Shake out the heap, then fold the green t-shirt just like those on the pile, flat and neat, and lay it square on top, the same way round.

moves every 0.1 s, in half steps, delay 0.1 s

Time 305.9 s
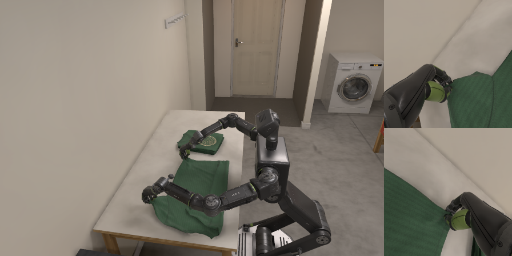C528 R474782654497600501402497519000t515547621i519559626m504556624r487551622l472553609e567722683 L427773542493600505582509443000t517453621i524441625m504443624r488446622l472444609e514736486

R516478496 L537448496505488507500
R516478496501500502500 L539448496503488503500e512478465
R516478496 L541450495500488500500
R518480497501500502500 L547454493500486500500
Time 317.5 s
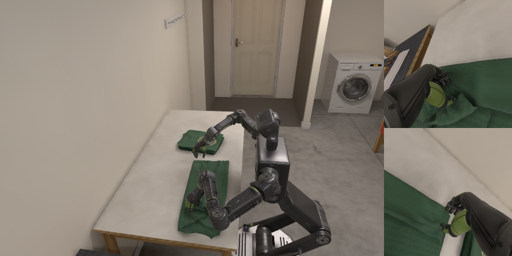C528 R502773644505600499402505520035t514522625i521572625m504572625r487572621l472574609e581719690 L489787538505600502592495540034t515477625i521429625m504429625r487428622l472426609e522741471

L510500503t500503500i500495500m500497500r500497500l500497500
L510500503t500506500i500491500m500494500r500494500l500494500
L507500502t500503500i500494500m500497500r500498500l501498500
L507500502t500507500i500490500m500493500r500494500l501494500
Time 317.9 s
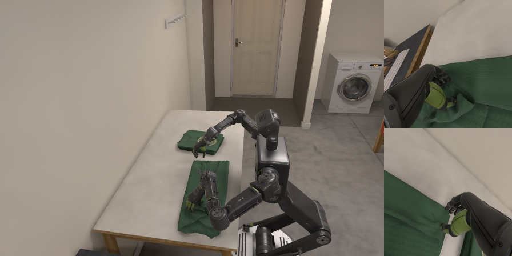C528 R502773644505600499402505520035t514522625i521572625m504572625r487572621l472574609e581719690 L491787539504600502592495540045t515483625i521422625m504423625r487423622l472420610e521741471

L507498502t500504500i500493500m500495500r500497500l500497500
L507500502t500507500i500490500m500491500r500493500l500494500
L507500502t501504500r500496500l500497500
L507498502t501507500i500490499m500490500r500494500l500495499
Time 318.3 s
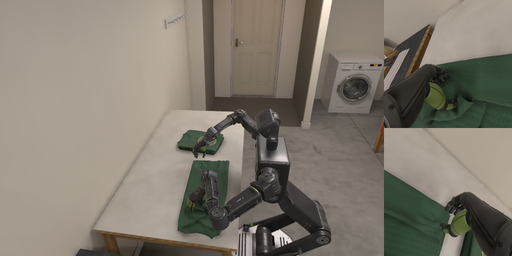C528 R502773644505600499402505520035t514522625i521572625m504572625r487572621l472574609e581719690 L492787539504600502592495540059t514489625i521414625m504416625r487417622l472414610e521742472

L507498502r500496500
L506500500t500506500i501492499m501491500r500494500l500495498
L506500500t500505500i501494500m501492500r500495500l500495498
L507498502t500506500i501494500m501492500r500495500l500495498
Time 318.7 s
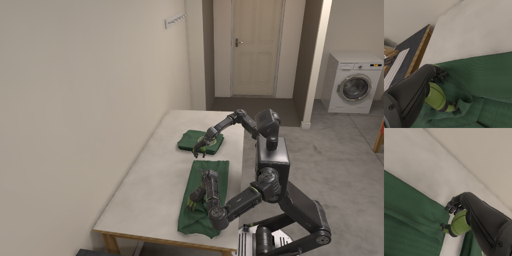C528 R502773644505600499402505520035t514522625i521572625m504572625r487572621l472574609e581719690 L493787540504600502592495540075t515495625i521404624m504406625r487410622l472409609e521742472

L507500502t500506500i500494500m500492500r500495500l500495498
L507500502t500505500r500495500l500496498
L507498502t500506500i500495499m500493499r500494500l500496498
L507498502
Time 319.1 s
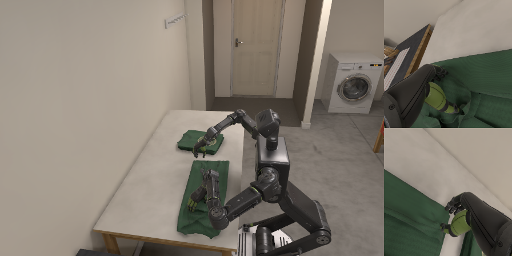C528 R502773644505600499402505520035t514522625i521572625m504572625r487572621l472574609e581719690 L495787540504600502592495540090t515503625i522397625m505398625r487404622l472403606e521742473

L507500502t500505499i500496499m499494499r500494500l500496498
L507500502
L507498502t500504499i499497499m499495500r500495500l500496498
L509498501t500504499
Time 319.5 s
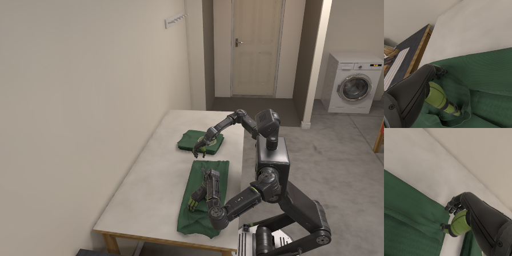C528 R502773644505600499402505520035t514522625i521572625m504572625r487572621l472574609e581719690 L496788541504600502592495540096t515509624i522392623m504392624r487397622l472398604e521743473

L509500501i499500500r500498500
Li500503501m500500501
Lm500502501
L502498499m500503501
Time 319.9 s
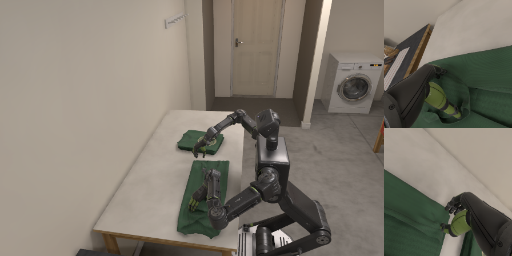C528 R502773644505600499402505520035t514522625i521572625m504572625r487572621l472574609e581719690 L497788541504600502592495540096t515512623i521393624m504388625r487393622l472396602e520743474

Li501501501m500504501
Lm500505501
hold
Lm500504500
Lm500504500
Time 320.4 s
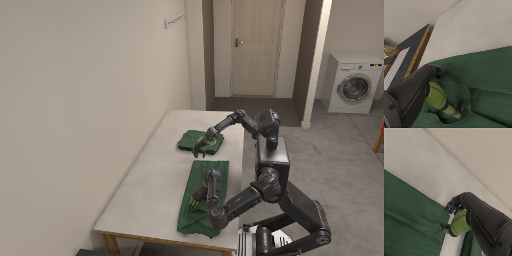C528 R502773644505600499402505520035t514522625i521572625m504572625r487572621l472574609e581719690 L497787541504600502592495540096t515512623i521396625m504393625r487393622l472396602e520743474

Li500498499
L502496499t500499500m500503500
L502488499m500503501
L502478499t500498501i500499500r500502500l500501501e495476498
L502468499t500499500m500501500r500501500l500501500e491456499
L499458498t500498501i500499500m500501500r500503500l500502501e492450497
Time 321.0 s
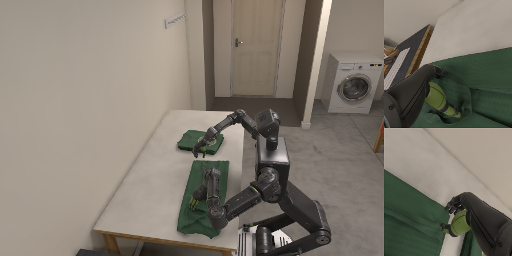C528 R502773644505600499402505520035t514522625i521572625m504572625r487572621l472574609e581719690 L497785542505600502592495540096t515511623i521397625m504396626r487394622l472396603e520741474

L501454497502506499500i500501500e498450494
L501452497501514497500t500495501r500506500l500504502e502446484
L498454494501520497500t500490502i500502501m500501500r500502500l500502501e508446477
L495454491499524498500t500496500i500500499m500504499r500503500l500500501e514452475
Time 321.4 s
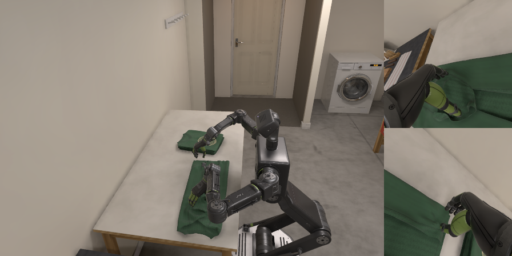C528 R502773644505600499402505520035t514522625i521572625m504572625r487572621l472574609e581719690 L497776541505600502593494535095t515509624i521400626m504397626r487398622l472399604e519729472

L494456490499524498500i500500499m500504500l500501501e516468470
L492458486502524499500t500500499i500502499m500505500r500504500l500500501e521480471
L492458484502524499500t500495500i500502500m500502500l500503502
L490460480501524497500t500498500i500501500r500501500l500501501
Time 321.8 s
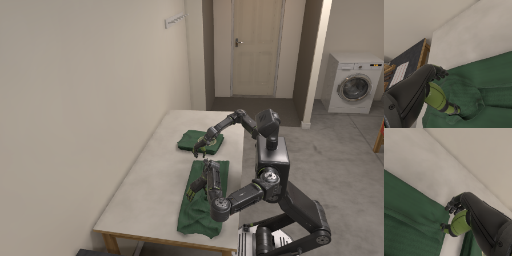C528 R502773644505600499402505520035t514522625i521572625m504572625r487572621l472574609e581719690 L495767539507600501598493518087t515504624i521402625m504402625r487401622l472401605e523722466

L488464479499522498500t500493501i500504501m500502500r500502500l500503501
L485468478500522500500t500499500i500501500r500501500l500501500
L486472480502522499500t500495500i500502500r500504500l500502501
L488478481501518497500t500487500i500506500m500504500r500504500l499500500
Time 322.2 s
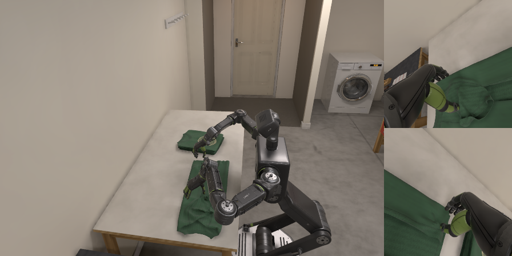C528 R502773644505600499402505520035t514522625i521572625m504572625r487572621l472574609e581719690 L493759535508600500600492500078t515498625i521405626m504404625r487404622l473406607e528719459

L492484484500512500500t500501500i500503500
L496488489500508500500
hold
hold
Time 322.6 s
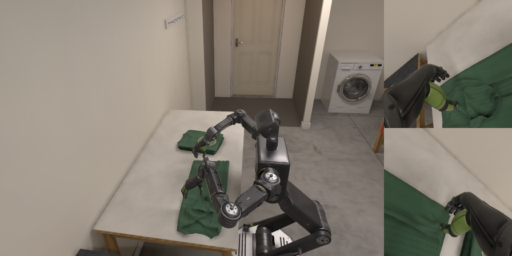C528 R502773644505600499402505520035t514522625i521572625m504572625r487572621l472574609e581719690 L490755532509600500599491490072t515496625i521408626m504408625r487408622l472406607e531719456

hold
L504504499i500499500r500501500l501502501
L507510497500498500500t500493500i500503500m500502500r500504500l501504502
L512518493501496502500t500497500m500505500r500504500
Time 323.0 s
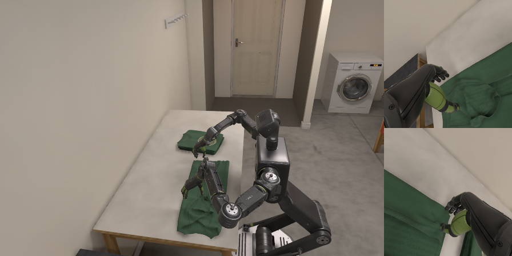C528 R502773644505600499402505520035t514522625i521572625m504572625r487572621l472574609e581719690 L491756531509600500599491489075t515498625i521408626m504408625r487408622l472407608e531719455

L516524492499494503500t500497500i500509500m500505500r500505500l500507501
L521530492499492503500t500497500i500503500m500505500r500505500
L521534492501492502500t500491500i500508500m500505500r500505500l500505500
L520536490501494502500i500503500m500505500r500505500l500504500
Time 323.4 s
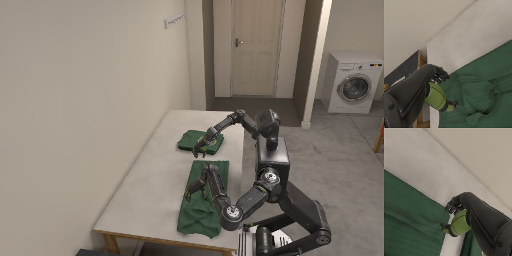C528 R502773644505600499402505520035t514522625i521572625m504572625r487572621l472574609e581719690 L494762530507600500600493494064t515493625i521415626m504414625r487415622l473415609e532721454

L521536492500494500500t500493500i500509500m500510500r500505500l500505500
L519536493498492501500t500497500i500504500m500505500r500505500l500505500
L517536494499492503500t500492500i500509500m500509500r500510500l500505500e503508497
L516536496501492502500t500496500m500505500r500505500l500505500
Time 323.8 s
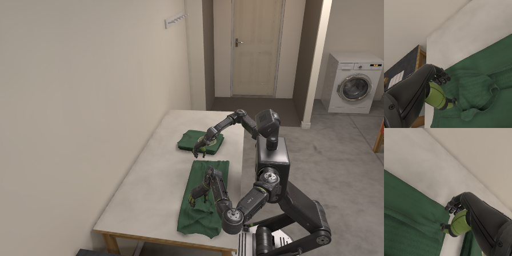C528 R502773644505600499402505520035t514522625i521572625m504572625r487572621l472574609e581719690 L498771528507600500600493500047t515485625i521422626m504422625r487421622l473421609e534725452

L516536496501492502500t500496500i500506500m500505500r500505500l500505500
L515538494t500496500i500504500m500505500r500504500l500505500
L513538495498498501500t500495500
L512534498500498500500t500492499i500505499m500502500
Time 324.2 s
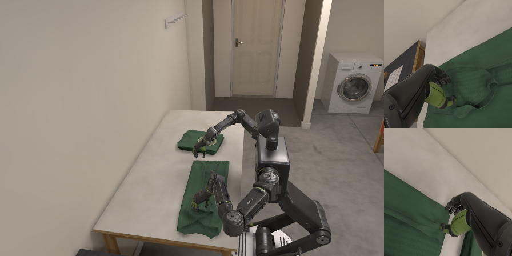C528 R502773644505600499402505520035t514522625i521572625m504572625r487572621l472574609e581719690 L500779527506600500600494504034t515479625i521430626m504429625r487428622l473427609e535728452

L510528498t500498500i500501500
L508522499
L506516500i500498500
hold
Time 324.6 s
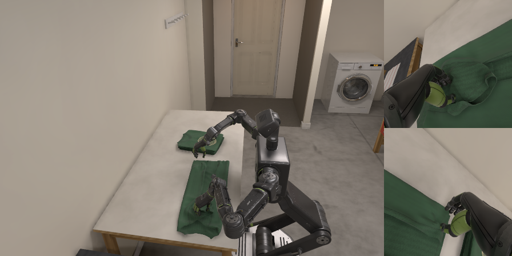C528 R502773644505600499402505520035t514522625i521572625m504572625r487572621l472574609e581719690 L502786527506600500600494505029t515475625i521431626m504430625r488430622l473428609e535731451

hold
hold
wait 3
L502500499
hold
